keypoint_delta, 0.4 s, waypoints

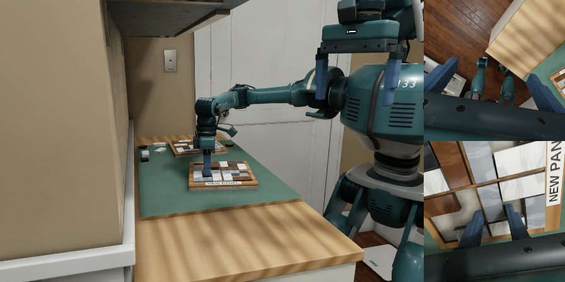R -18 353 974, 0 100 0, 5 0 -100, 36. L 248 62 552, 0 100 0, -64 0 77, 110. Base. Camera 398, 0 25 97, 100 1 0

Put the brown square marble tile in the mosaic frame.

R500497500500501509501501491 L500500500 B500500500
